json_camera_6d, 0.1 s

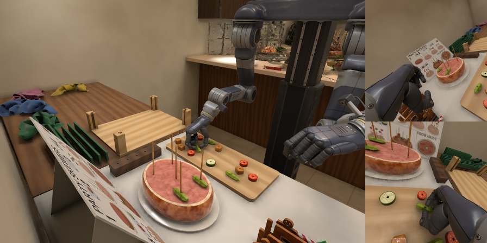R 60 117 864, 7 99 14, -96 10 -24, 4, tips 18 32 107, 18 58 108, 6 44 69, -10 40 61, -21 40 55. L 260 95 495, -47 75 47, 87 32 38, 13, tips 17 -27 106, 17 -66 108, 7 -44 74, -10 -40 66, -21 -39 60. Base. Camera 489, 1 -90 -43
{"right": {"position": [0.060, 0.117, 0.864], "rotation": [0.255, 0.115, -0.960, -0.964, 0.105, -0.243], "gripper": 0.004, "thumb": [0.018, 0.032, 0.107], "index": [0.018, 0.058, 0.108], "middle": [0.006, 0.044, 0.069], "ring": [-0.010, 0.040, 0.061], "little": [-0.021, 0.040, 0.055]}, "left": {"position": [0.260, 0.095, 0.495], "rotation": [-0.131, -0.585, 0.800, 0.871, 0.318, 0.375], "gripper": 0.013, "thumb": [0.017, -0.027, 0.106], "index": [0.017, -0.066, 0.108], "middle": [0.007, -0.044, 0.074], "ring": [-0.010, -0.040, 0.066], "little": [-0.021, -0.039, 0.060]}, "base": [0.000, 0.000, 0.000]}

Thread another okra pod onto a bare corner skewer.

{"right": {"position": [0.060, 0.106, 0.858], "rotation": [0.263, 0.115, -0.958, -0.962, 0.109, -0.251], "gripper": 0.001, "thumb": [0.017, 0.033, 0.106], "index": [0.019, 0.056, 0.107], "middle": [0.006, 0.044, 0.069], "ring": [-0.010, 0.041, 0.061], "little": [-0.020, 0.040, 0.055]}, "left": {"position": [0.260, 0.095, 0.495], "rotation": [-0.131, -0.585, 0.800, 0.871, 0.318, 0.375], "gripper": 0.012, "thumb": [0.018, -0.027, 0.106], "index": [0.017, -0.066, 0.108], "middle": [0.007, -0.044, 0.074], "ring": [-0.010, -0.040, 0.066], "little": [-0.021, -0.039, 0.060]}, "base": [0.000, 0.000, 0.000]}
